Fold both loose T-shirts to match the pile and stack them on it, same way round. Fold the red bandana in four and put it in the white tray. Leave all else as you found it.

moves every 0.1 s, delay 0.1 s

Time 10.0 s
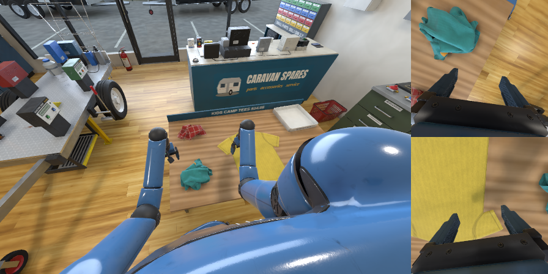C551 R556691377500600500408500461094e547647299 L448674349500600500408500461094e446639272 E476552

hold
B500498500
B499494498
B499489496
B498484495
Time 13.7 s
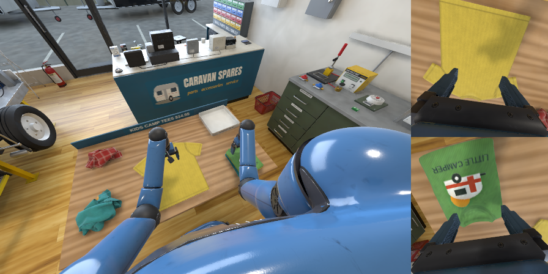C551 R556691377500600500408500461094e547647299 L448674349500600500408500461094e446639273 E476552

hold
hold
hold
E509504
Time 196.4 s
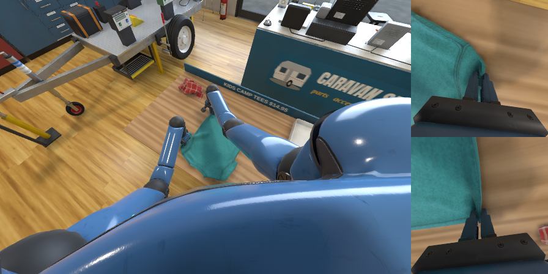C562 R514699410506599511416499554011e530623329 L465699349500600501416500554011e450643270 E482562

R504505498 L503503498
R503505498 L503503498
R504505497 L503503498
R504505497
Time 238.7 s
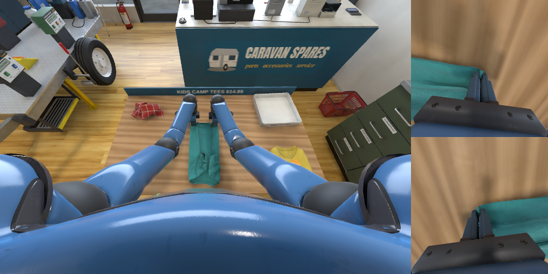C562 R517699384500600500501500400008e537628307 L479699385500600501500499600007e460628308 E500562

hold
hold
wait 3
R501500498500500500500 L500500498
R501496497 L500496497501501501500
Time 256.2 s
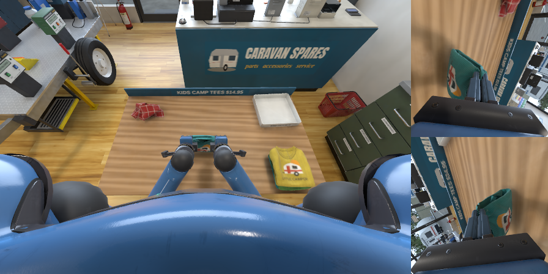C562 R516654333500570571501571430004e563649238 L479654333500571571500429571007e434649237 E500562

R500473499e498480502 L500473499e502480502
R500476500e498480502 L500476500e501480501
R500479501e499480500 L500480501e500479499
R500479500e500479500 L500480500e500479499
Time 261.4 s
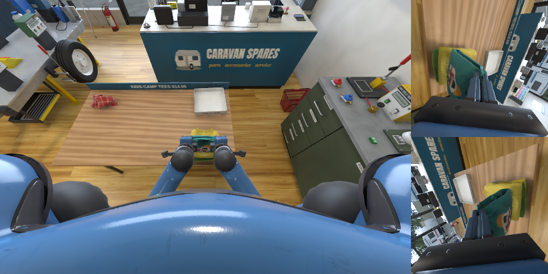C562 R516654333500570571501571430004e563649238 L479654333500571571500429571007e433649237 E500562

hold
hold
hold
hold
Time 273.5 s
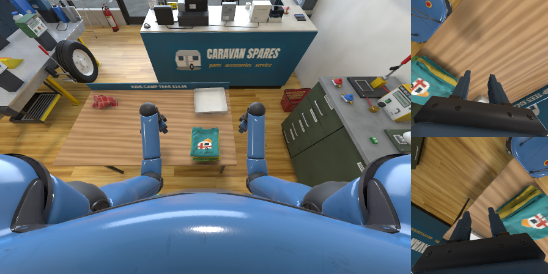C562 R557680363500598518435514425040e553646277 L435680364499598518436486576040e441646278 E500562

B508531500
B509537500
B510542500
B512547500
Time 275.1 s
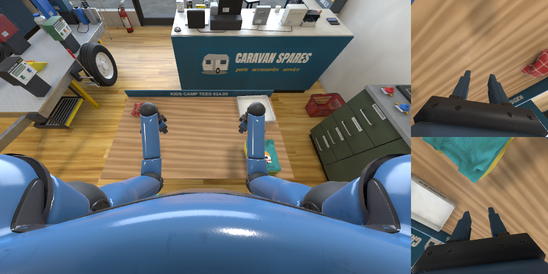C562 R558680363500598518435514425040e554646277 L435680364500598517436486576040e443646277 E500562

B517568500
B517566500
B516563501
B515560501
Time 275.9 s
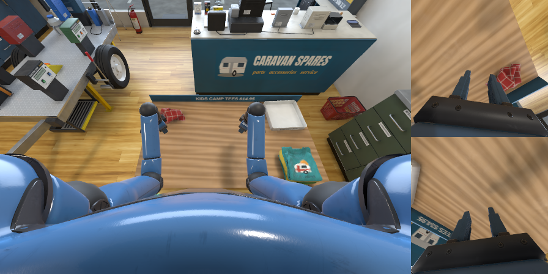C562 R558680363500598518435514425040e555646276 L436680364500598517436487576040e443646277 E500562

B510540500
B509535500
B508530500
B506524500
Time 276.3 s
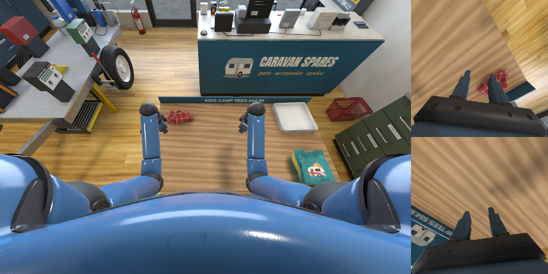C562 R558680363500598518435514425040e555646277 L436680364500598517436487576040e443646277 E500562

B504519500
B503513500
B502506500
hold
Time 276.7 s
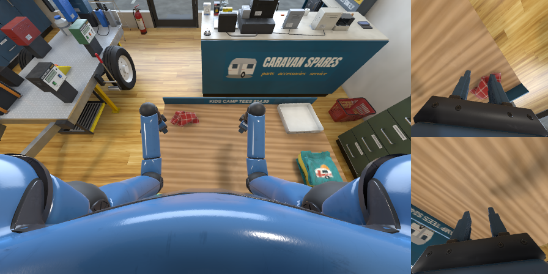C562 R558680363500598518435514425040e555646276 L436680364500598517436487576040e443646277 E500562

hold
hold
R500504500e500504500 L500504500e500504500
R499510500e500511500 L499511500e500511500
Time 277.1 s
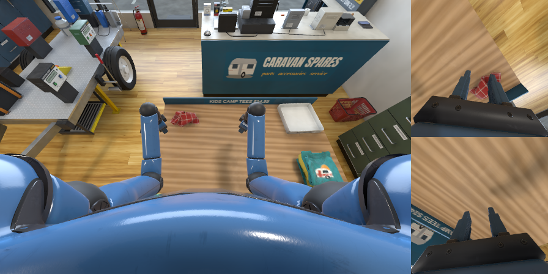C562 R557680363500598518435514425040e554646277 L435680364500598517436486576040e442646278 E500562

R498517500e500518500 L498518500e500518500
R499523500e500521499 L499523500e500521499
R501527500e500521498 L501526500e500521498
R501524500e500520499 L501523500e500520499
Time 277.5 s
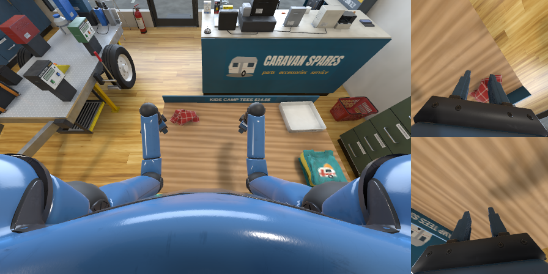C562 R558681363500598518435514425040e555646276 L435681364500598518436486576040e443646277 E500562

R501519500e500520500 L501519499e500520500
R500517499e500520500 L500518499e500520500
R499519499e500520500 L499520500e500520500
R499520500e500520500 L499520500e500520500
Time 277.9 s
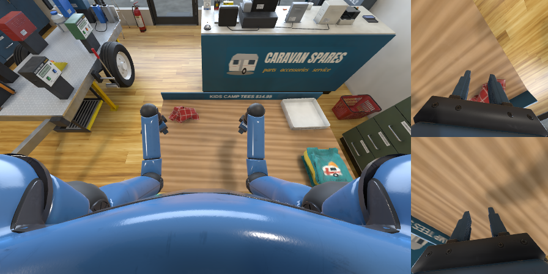C562 R558682363500598518435514425040e554646276 L435682364500598517436486576040e442646277 E500562

R500519500e500520501 L500519500e500520500
R501518500e500520501 L501518500e500520500
R500515500e500520502 L501514500e500520502
R500508500e500514502 L500507500e500514502
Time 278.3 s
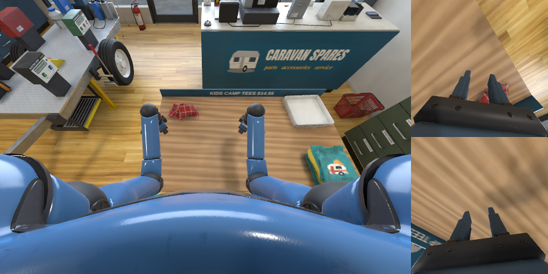C562 R558681363500598518435514425040e554646276 L435682364500598517436486576040e443646277 E500562

hold
hold
hold
hold
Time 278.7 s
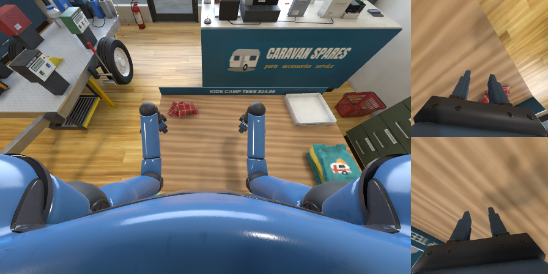C562 R558680363500598518435514425040e554646277 L435680364500598518436486576040e443646278 E500562

B501501500
B506506500
B514513501
B520519502
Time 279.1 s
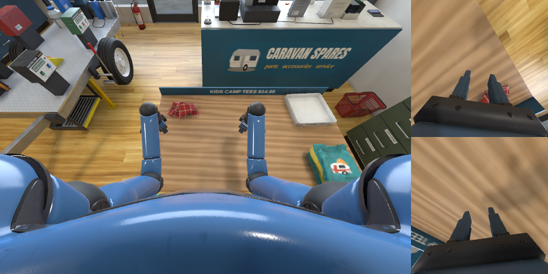C562 R557680364500598518435514425040e553646277 L435679364499598518436486576040e442646278 E500562

B523521502
B521519501
B514513501
hold
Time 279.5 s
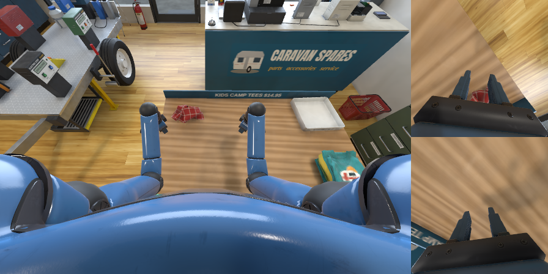C562 R558680363500598518435514425040e555646276 L436680363500598517436487576040e444646276 E500562

L504496495
hold
hold
hold
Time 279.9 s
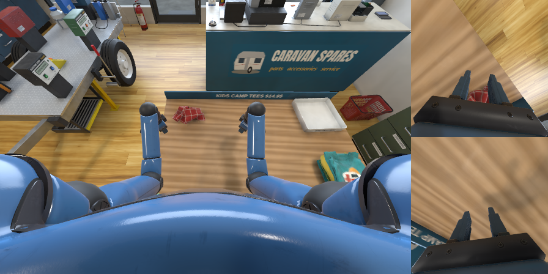C562 R557680364500598518435514425040e553646278 L435679364500598518436486576040e442646279 E500562

hold
hold
hold
hold
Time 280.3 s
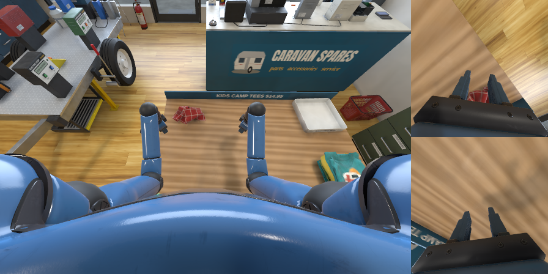C562 R558680363500598518435514425040e555646276 L436680363500598517436487576040e443646277 E500562

hold
R495499503500502501500 L503497503500501500500
R490497507501505502500 L505495507500503501500
R485495511501507503500 L509492511501505501500
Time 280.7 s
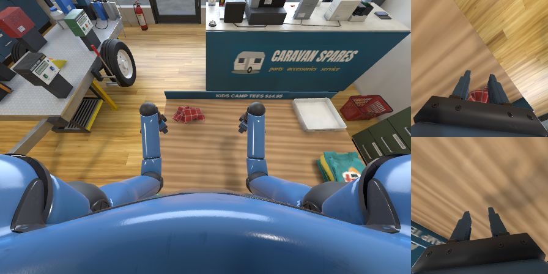C562 R557680364500598518434513426040e554646278 L436679364500598518437486576040e442646278 E500562

R482495513501509504500 L512489513502507501500
R477493516502512505500 L516485515502508501500
R473491518503514507500 L519482518502509502500
R470492519503514507500 L519482520502510502500
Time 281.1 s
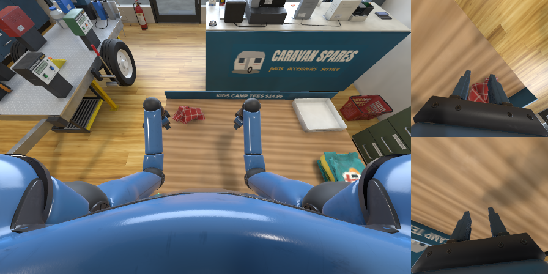C562 R549677370497598520424511436040e552644282 L441674370500598520445483582040e444644283 E500562

R470493520503515507500 L518484520502511502500
R470494519503515507500 L517486520502510502500
R470494518503514507500 L516486521502510502504
R469495518503514505500 L517487522501511502500
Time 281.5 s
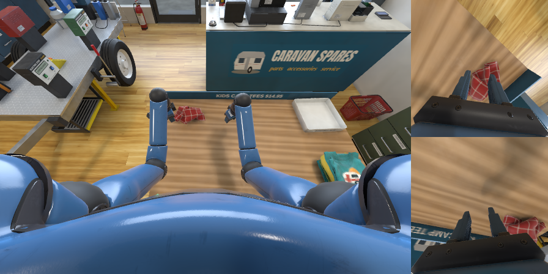C562 R536674378492596526411505455040e549642287 L449667378500597523458479589040e447641291 E500562

R468497518503514504500 L516488522501511502500
R466499518503513503500 L515490523500512502500
R464501517502512501500 L514493525499512503500
R463502517503512500500 L513495526499512503500
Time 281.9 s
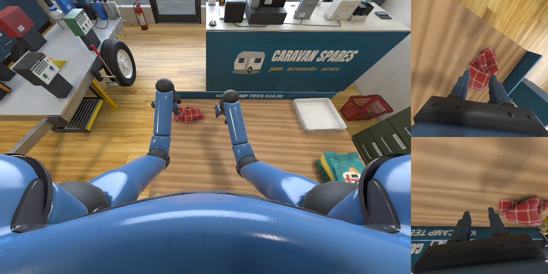C562 R522673387492595532403500475040e543639293 L456662389500597523475477594044e449635301 E500562

R463503516503513501500 L512496525499512503500
R468503513503511501500 L510497521499511502500
R474503510502509500500 L508497517500509502500
R481503507501507500500 L506498513500507501500
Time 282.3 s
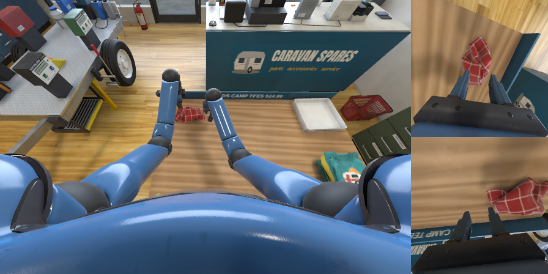C562 R506674393498593536400500494040e535634298 L462661399500598521493479598044e453627311 E500562

R487501505501504501500 L504498509500505501500
R493500503501502501500 L502499504
hold
hold
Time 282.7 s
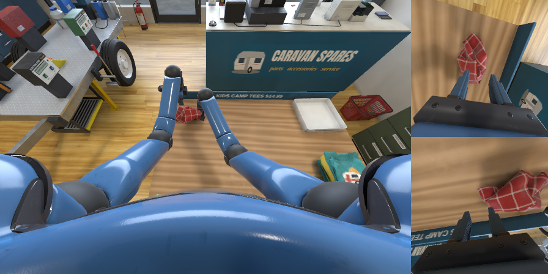C562 R500675396500593537400500501040e531631301 L464660403500598521501479598044e454623314 E500562

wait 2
L500500500
R500500500 L499500501
hold
R500500500
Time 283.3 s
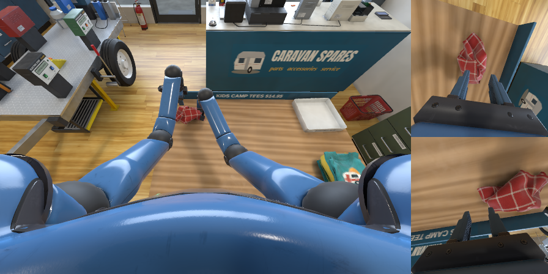C562 R500675396500593537400500501040e531631301 L464660404500598521501479598044e454623315 E500562

L500500499
hold
R500500500
R500505500e500505500 L500505500e500505500
R500513500e500514500 L500513500e500513500
R500520500e500520500 L500520500e500520500
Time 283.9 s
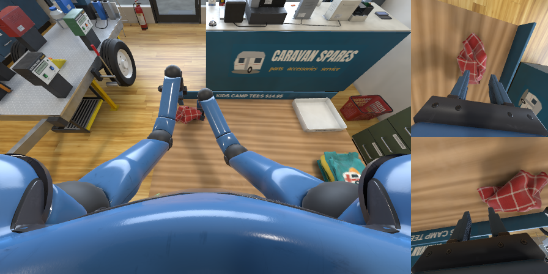C562 R500676396500593537400500501040e531631301 L463661404500598521501479598044e453623315 E500562

R500522500e500522500 L500522500e500522500
R500521500e500521500 L500521500e500521500
R500516500e500519500 L500516500e500518501
R500508500e500511500 L500508500e500510501
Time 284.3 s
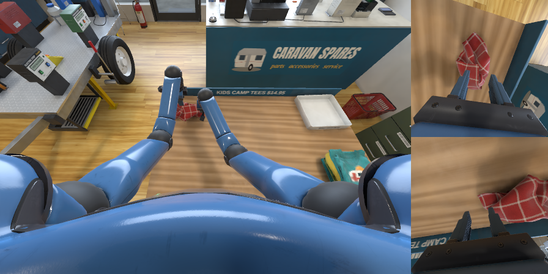C562 R500676396500593537400500501040e531631301 L463661404500598521501479598044e453623314 E500562

hold
R500499499 L500499499
hold
hold
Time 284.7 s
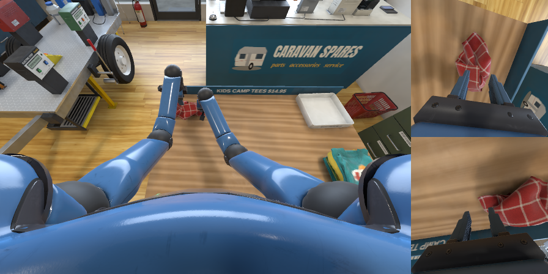C562 R500675396500593537400500501040e531631301 L463660404500598521501479598044e453623315 E500562

R502503501499500500500 L501503501499500500500
R504506502497500500500 L502507501498500500492
R505509503495500500500 L502511502496500500500
R505511504493500499500 L502514502495500500487
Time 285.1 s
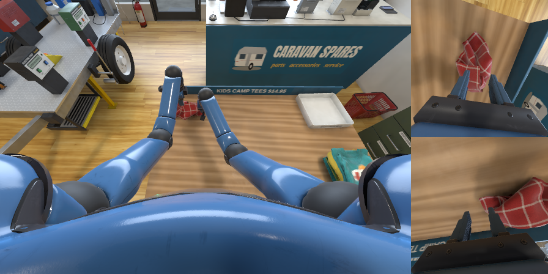C562 R501677397500594534400500501040e531629304 L464663404500598519501481598044e454622316 E500562

R505512504493500499500 L502515501494500500500
R503512504493500500500 L502515500494500500500
R500512503493500500500 L502515500496500500500
R498512503493500500500 L502515500497500500500
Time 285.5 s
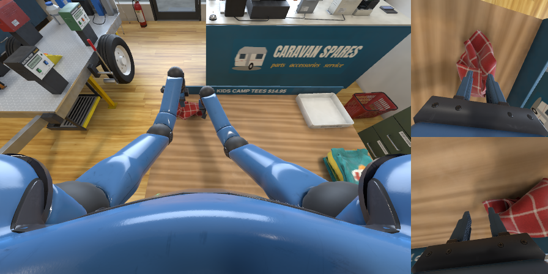C562 R503682398501597525400501501040e530625309 L465669404500599511501489599031e454618319 E500562

R496513502494500500500 L501515500
R494512501495500500500 L501514499499500500500
R493509500496500501500 L500512499
R494505499 L500507500
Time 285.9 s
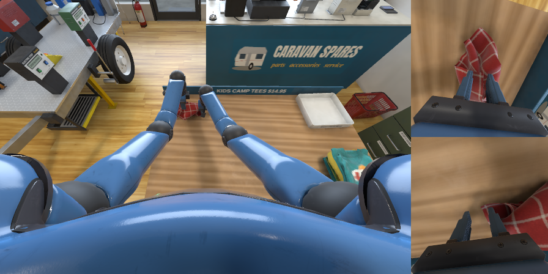C562 R501688399501599516400501501040e528616316 L465676404500600507501493600031e455616321 E500562

R497502499499500500500 L500503499
hold
hold
hold
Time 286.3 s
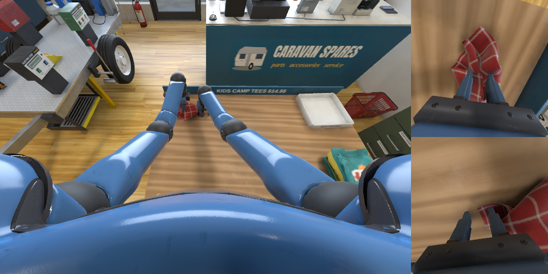C562 R499689400500599514400500501040e527612319 L465678404500600507501493600031e455616321 E500562

L500500499500500500492
L500500497500500500490
L500500496500500500490
L500500496
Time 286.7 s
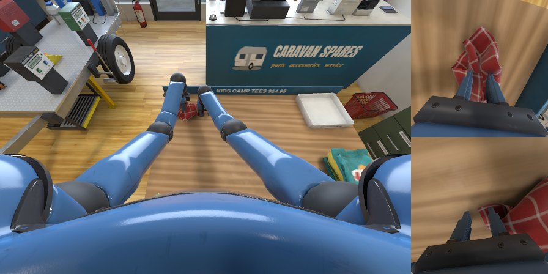C562 R499690399500599514400500501040e527612319 L465678404500600507501493600031e455617320 E500562

L500499496
L500499496500500500490
L500500496500500500490
L500500497499500500490
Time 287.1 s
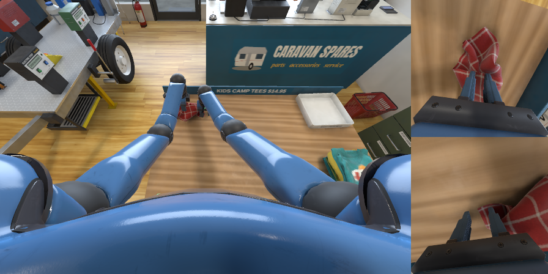C562 R499690399500599514400500501040e527612319 L465677402500600507501493600021e454619319 E500562

L500500498
hold
L500500499500500500494
L500500499500500500494
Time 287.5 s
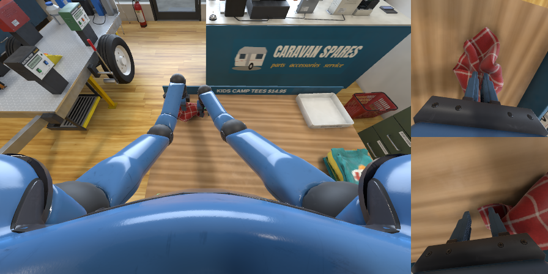C562 R499690399500599514400500501040e527612319 L465678401500600507501493600005e454619318 E500562

hold
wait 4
R500501500
R500502500
R500502500
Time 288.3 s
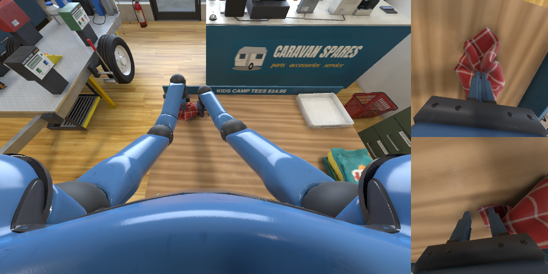C562 R499690399500599514400500501040e527612319 L465678401500600506501494600002e454619318 E500562

R499502501
R500503501
R500503500
R500504499
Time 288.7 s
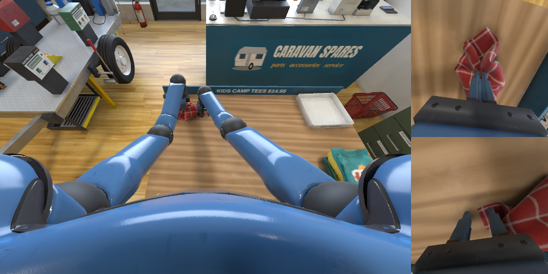C562 R499691400500599514400500501040e526610320 L465678401500600507501493600002e454619318 E500562

hold
hold
hold
R500504499500500499494
R499504499
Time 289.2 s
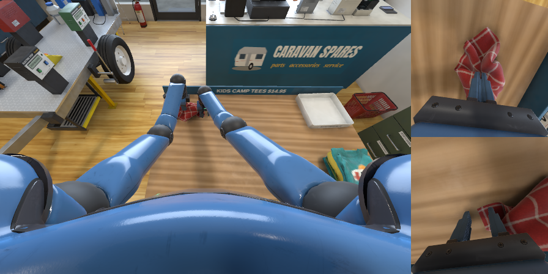C562 R499691400500599514400500501040e526609321 L465678401500600507501493600002e454619318 E500562

R497504499500500500487
R497503499
R498503499500500499487
R498503499
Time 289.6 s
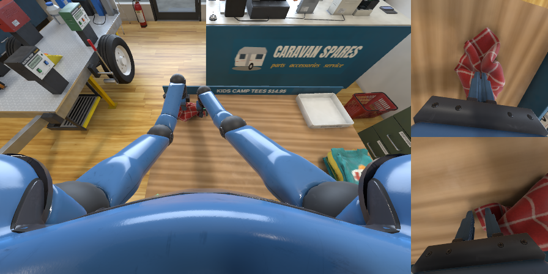C562 R498691400500599514400500501021e526609321 L465678401500600507501493600002e455619318 E500562

R498503499500501499490
R497504499
R497504499500500500497
R497504499
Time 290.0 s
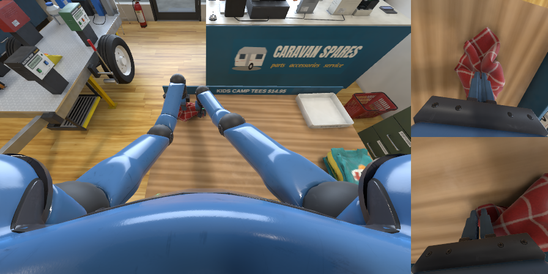C562 R496691400501599514400500502007e524606322 L465678401500600507501493600002e454619319 E500562

R498504499500500500495
R497504499
R498504498
hold
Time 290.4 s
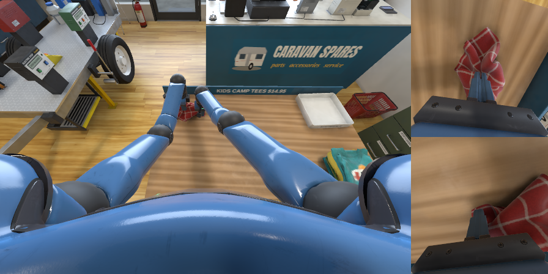C562 R495691401501599515400500501000e523604323 L465678401500600507501493600002e454619319 E500562

hold
R500503498
hold
hold
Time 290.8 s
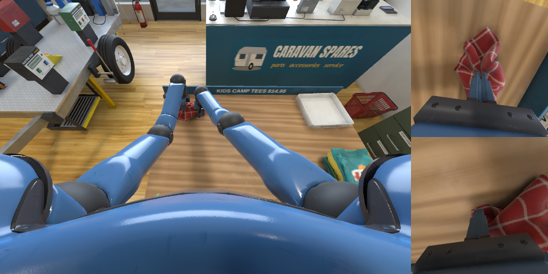C562 R495691400501599515400500501000e523605322 L465678401500600507501493600002e454619318 E500562

R500499499499498501507 L500498501501500500500
R501494499499496502513 L500497501
R505488499500494503500 L500493499502500500500
R508482498500493504521 L500488499503500500500
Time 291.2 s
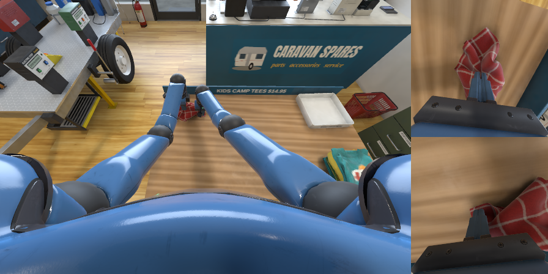C562 R496688400497599514400498496013e526611319 L465676401500600508501492600002e455620317 E500562

R511478496500492504500 L500484499503500500500
R513477496501491504505 L500482498503500500500
R513481497503489505500 L500483498505500500500
R511485497505487506505 L501483499507500500500
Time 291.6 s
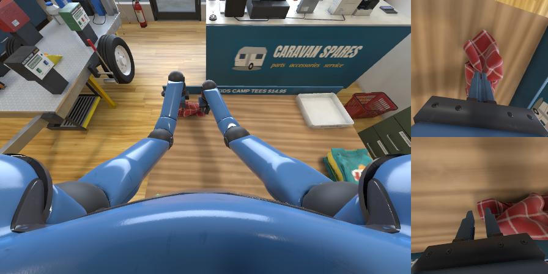C562 R500680399490598514402492484026e530618315 L465670401500599513501487599002e454622315 E500562

R514486496506487506500 L501481498508500500500
R516484495506487505505 L501478496508500500500
R518483494506486505500 L501475495508500500500
R519483493507486506505 L501473495509500500500
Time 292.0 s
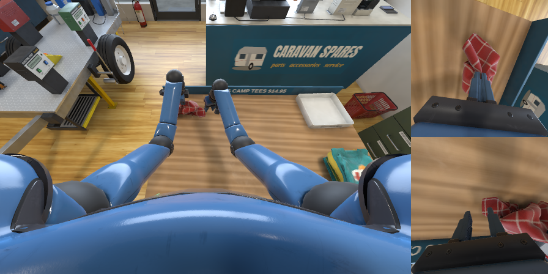C562 R506673397478596520408487464036e538627308 L466661400500597525501475597002e454627310 E500562

R519483492507486506500 L501471494508500500500
R519484491506487505505 L502470494508500500500
R518485491506487505500 L502469494508500500500
R517486492506487506504 L501471494508500500500
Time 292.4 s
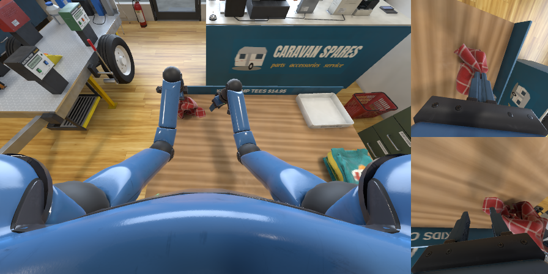C562 R515666393466591524419484444046e545632303 L466648397500593538501462593002e454631306 E500562

R514489492507487506500 L501471494508500500500
R511491492507487505500 L501472495508500500500
R509492493508488505500 L501473495508500500500
R508492494509488506506 L501474495509500500500
